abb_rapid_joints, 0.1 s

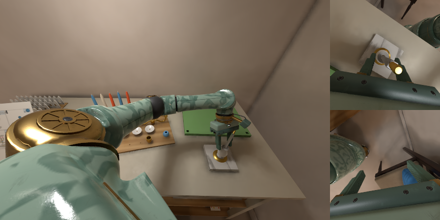R joints -2 8 25 113 139 139 72, 304 -399 771, 0 0 -100, 58 -82 0, 110. L joints 65 29 -61 77 119 -106 142, 518 127 913, -16 -39 -90, -93 37 0, 47. Torso joints 345. Base. Head 50 41. Camera 118 64 1389, 48 58 -66, 77 -64 0
T_ROB_R: MoveAbsJ [-2.3,8.1,24.7,113.5,138.8,138.6,71.8], vmax, fine, tool0;
T_ROB_R: g_MoveTo 110.0;
T_ROB_L: MoveAbsJ [65.5,29.3,-60.8,77.0,118.6,-106.0,141.9], vmax, fine, tool0;
T_ROB_L: g_MoveTo 47.5;
Set_torso [344.7];
Set_base [0.0,0.0,0.0];
Set_head [50.1,41.1];

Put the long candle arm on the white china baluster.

T_ROB_R: MoveAbsJ [-2.4,8.1,24.6,113.6,138.7,138.7,71.8], vmax, fine, tool0;
T_ROB_L: MoveAbsJ [67.4,34.4,-60.3,80.8,125.8,-112.2,140.4], vmax, fine, tool0;
Set_base [0.1,0.0,0.0];
